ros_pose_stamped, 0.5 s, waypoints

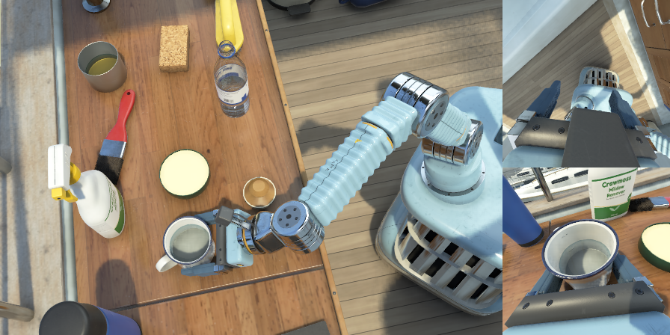R 646 -526 24, 52 -72 -46, -81 -59 0, 83. L 425 202 87, 0 0 -100, 0 -100 0, 94. Camera 734 -276 919, -29 -25 -92, -56 83 -5
right_pose: {position: {x: 0.6462, y: -0.5264, z: 0.0244}, orientation: {x: 0.760, y: -0.388, z: 0.465, w: 0.237}}
right_gripper: {position: 0.0826}
left_pose: {position: {x: 0.4246, y: 0.2023, z: 0.0870}, orientation: {x: -1.000, y: 0.000, z: 0.001, w: 0.000}}
left_gripper: {position: 0.0940}

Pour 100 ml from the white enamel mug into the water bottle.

right_pose: {position: {x: 0.6456, y: -0.5266, z: 0.0264}, orientation: {x: 0.760, y: -0.387, z: 0.464, w: 0.237}}
right_gripper: {position: 0.0729}
left_pose: {position: {x: 0.4246, y: 0.2024, z: 0.0870}, orientation: {x: -1.000, y: 0.000, z: 0.000, w: 0.000}}
